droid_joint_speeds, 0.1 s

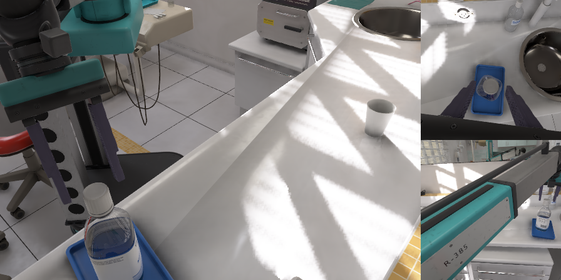R joints 83 102 266 9 -80 157, 196 -857 230, 20 -34 -92, -87 -50 0, 68. Torso joints 686. Camera 364 -1238 596, 1 79 -62, 100 -5 -4

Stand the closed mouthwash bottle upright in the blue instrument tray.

[0.03, 0.23, -0.016, 0.01, -0.23, 0.01, 0.47, 0.000]
